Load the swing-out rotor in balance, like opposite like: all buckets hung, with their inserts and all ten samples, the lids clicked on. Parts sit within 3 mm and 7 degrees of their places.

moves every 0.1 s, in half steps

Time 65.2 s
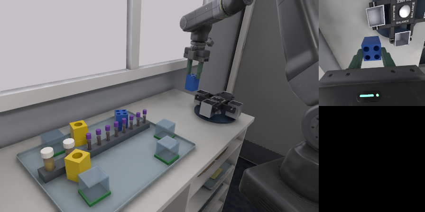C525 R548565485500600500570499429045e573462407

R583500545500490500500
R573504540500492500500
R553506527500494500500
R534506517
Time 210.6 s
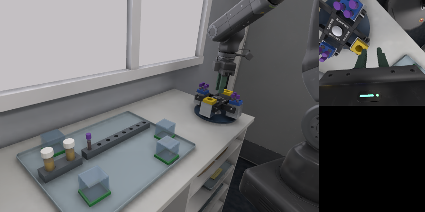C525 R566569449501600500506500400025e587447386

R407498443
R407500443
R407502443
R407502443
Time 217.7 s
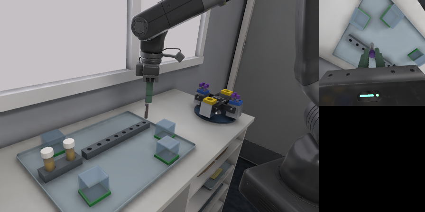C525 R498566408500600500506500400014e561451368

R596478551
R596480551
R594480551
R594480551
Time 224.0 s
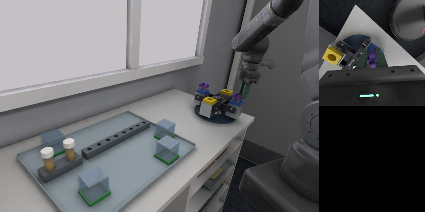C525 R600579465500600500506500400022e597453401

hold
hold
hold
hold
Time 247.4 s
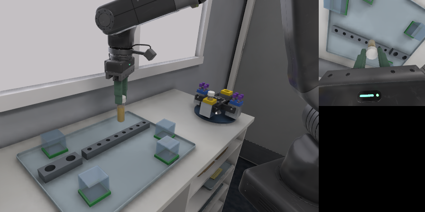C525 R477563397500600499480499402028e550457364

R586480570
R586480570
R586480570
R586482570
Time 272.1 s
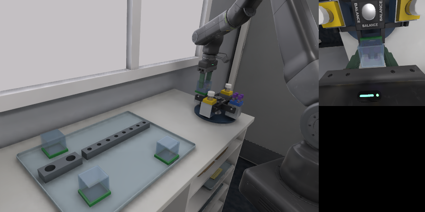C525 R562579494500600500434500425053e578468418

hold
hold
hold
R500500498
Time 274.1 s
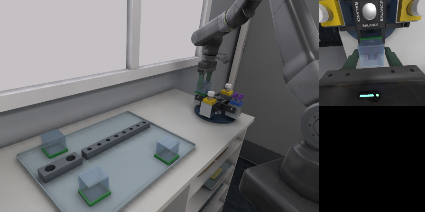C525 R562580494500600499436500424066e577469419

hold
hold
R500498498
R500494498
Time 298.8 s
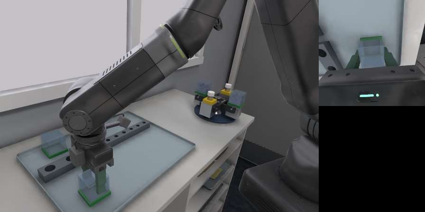C525 R466600346501600500571500430053e529473339

hold
R502500500500500500500
hold
hold
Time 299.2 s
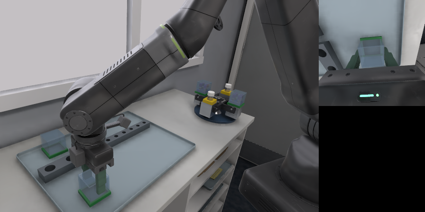C525 R466600346500600500571500430053e529473339

hold
R502484500
R502466502
R504448503
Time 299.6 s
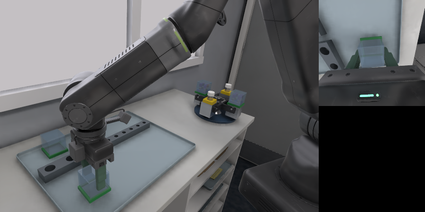C525 R466595346500600500571500430053e531472339

R507440507
R521444523
R539452543
R554456564
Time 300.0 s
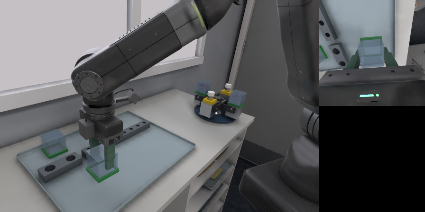C525 R472584353500600500571500430053e539464343

R563458575
R568462580
R570466582
R572468584500498498500
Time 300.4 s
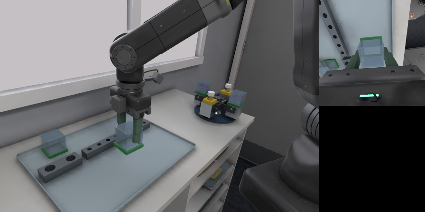C525 R486576370500600500571500430053e551455351

R572468584
R572470582
R570472582
R570472584502498500500
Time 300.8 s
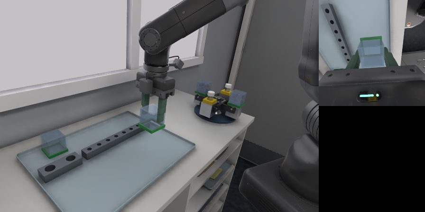C525 R501570388500600500572500431053e562449359

R572474584
R572474582
R572476582500498498500
R572476584
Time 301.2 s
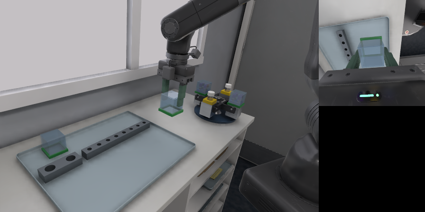C525 R517565406500600500573500432053e572446364

R571476586
R574478584502498500500
R572480584
R572480584
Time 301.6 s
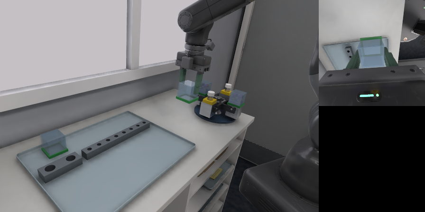C525 R533560425500600500574500433053e580444369

R571482586
R571482586500498498500
R571484586
R571488586
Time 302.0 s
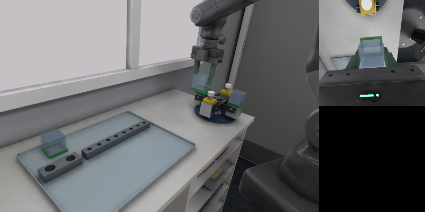C525 R548557443500600500574500433053e584445376

R572490584
R566494577
R559498570
R546502552
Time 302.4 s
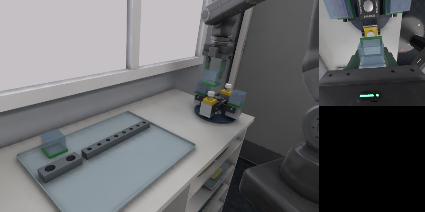C525 R562556460500600500574499433053e586447385

R530506532
R514502514
hold
R500498498
hold
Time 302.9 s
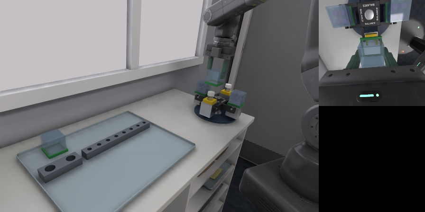C525 R564557463501600500574500433053e587448388

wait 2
R501500496
R499500496
R499498496
hold
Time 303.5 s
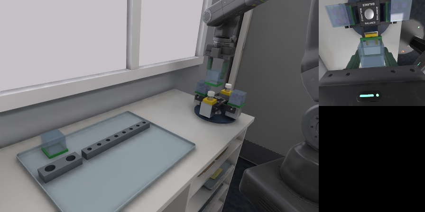C525 R564557462501600500574500433053e586448388

hold
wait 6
R499514496502498498500
R497532494504498497500
R499544496
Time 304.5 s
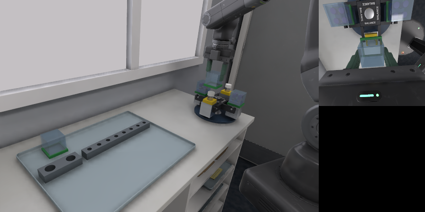C525 R564560462502600501575499434053e585449388

R500550498
R502552500
R502548498
R502538498
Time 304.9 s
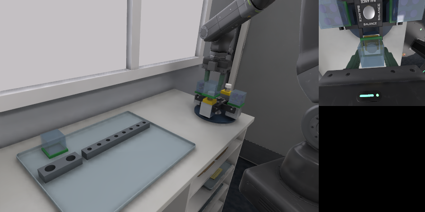C525 R564571462502600502575499434053e582452394

R502530498
R502522498
R502516498
R502508498
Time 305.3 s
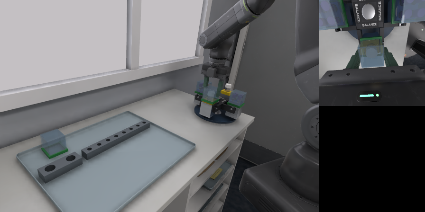C525 R564577462502600502575500434053e580454397

R502506498
R500508498
R500508498
hold
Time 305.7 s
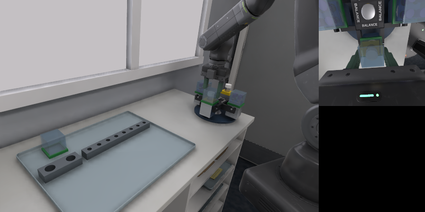C525 R564578462502600502575500434053e580454398

hold
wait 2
R500502500
R500500502
R500500500
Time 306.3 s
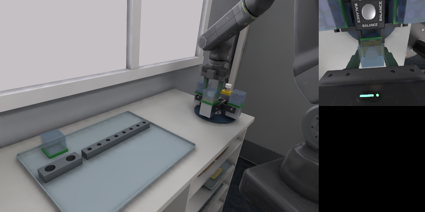C525 R564579462502600502575500434053e580454398

hold
R499498494
R501498494
hold
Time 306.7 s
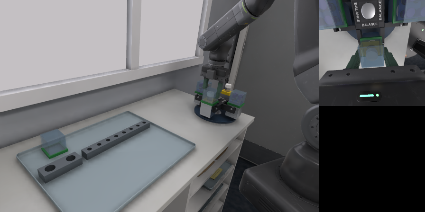C525 R564579462502600502575500434053e580454398

R504500499
R504500499
R504498499
R504498501
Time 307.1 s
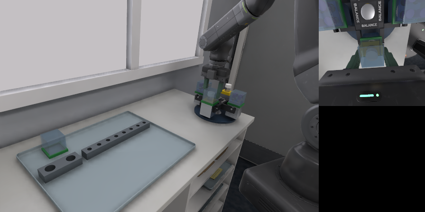C525 R564579462502600502575500434053e580454398

hold
R500500500
R498502498
hold
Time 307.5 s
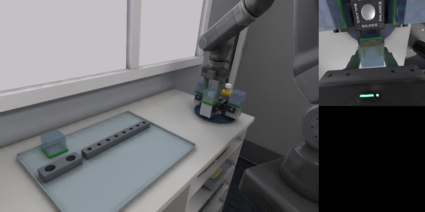C525 R564579462502600502575499434053e580454398

hold
hold
R500498498
hold
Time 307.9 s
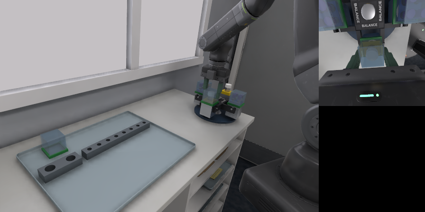C525 R564579462502600502575500434053e580454398

R502502500497500504500
R502508500
R502514500
R500522498
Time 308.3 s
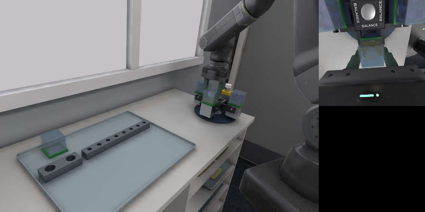C525 R564580462501600501575500434053e580455399

R500528498
R500530498
hold
hold
R500518498
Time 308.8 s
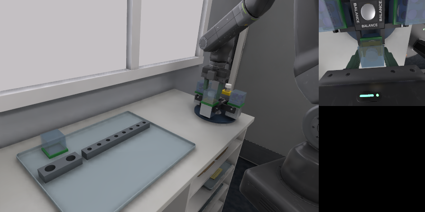C525 R564580462501600501575500434053e580455400

R500508498
R500498498
R500492498
R500490498
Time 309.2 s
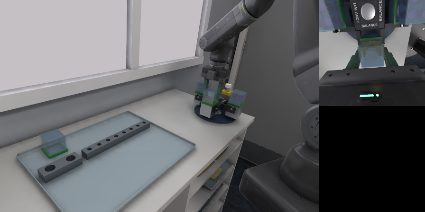C525 R564580462501600500575500434053e580455399

hold
hold
hold
R502498500498500502500
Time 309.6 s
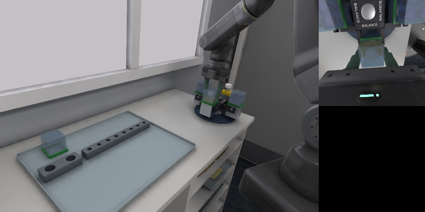C525 R564579462500600500575500434053e580454399

R502500500
R502502498500498500500
R500502498500496500500
R500500498
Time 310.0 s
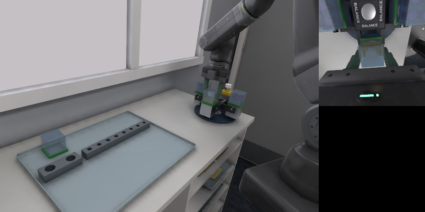C525 R564580462500600499576500435053e580455400

hold
hold
R500498498500498500513
hold
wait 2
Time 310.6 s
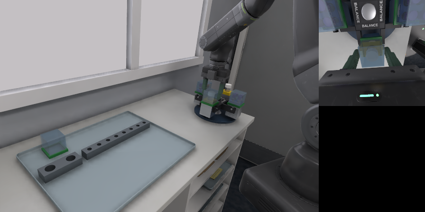C525 R564580462500600499576500435066e580455400

hold
R502500498
hold
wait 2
R500484498
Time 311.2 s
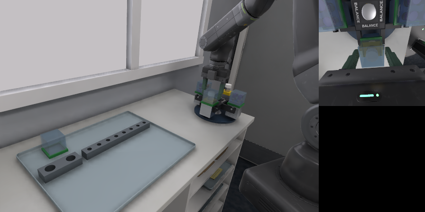C525 R564580462500600499576500435066e580455400

R500468498
R500452498
R495446495
R474456484500504500500
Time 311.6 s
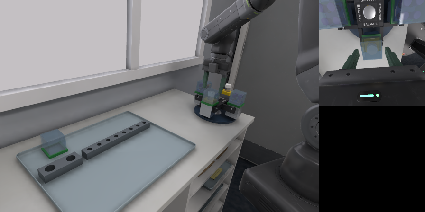C525 R564571462500600499576500435066e583452395

R449474471500506500500
R427486458500510500500
R414492450500514500500
R408498447500520500500
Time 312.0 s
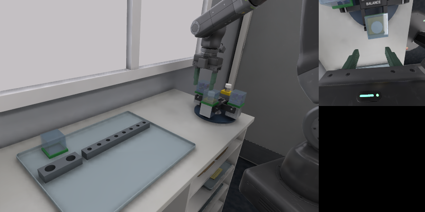C525 R549567454500600499571499430066e578450388

R406502447500524500500
R406504445500528502500
R406506445500532502500
R408506447500536502500
